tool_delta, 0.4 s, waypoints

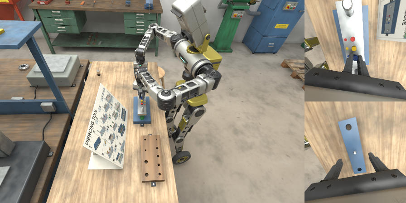R -53 842 1102, 0 100 0, -100 0 -7, 79. L -30 802 797, 0 100 -1, -96 0 27, 14. Base. Camera 921, 4 73 69, 100 -5 0

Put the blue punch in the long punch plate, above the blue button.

L500500509500500500486 B500500500
